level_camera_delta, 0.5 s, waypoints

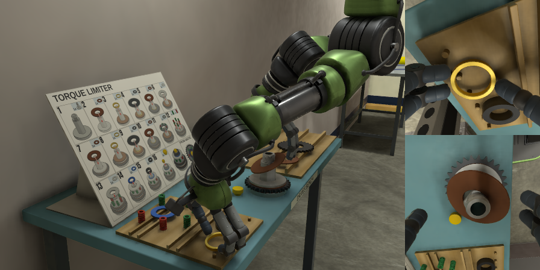R 153 286 878, 0 100 0, 85 0 -53, 105, tips 0 -61 145, 12 61 147, -12 61 146. L 28 378 616, 16 98 11, -55 0 83, 44, tips 0 32 130, 12 -30 130, -12 -30 131. Base. Camera 392, 0 28 96, 100 0 0

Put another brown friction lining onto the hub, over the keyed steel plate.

R550518603500500500511t500494500i500505500m500505500 L540446590498512488500t500500500i500501500m500499500 B500500500
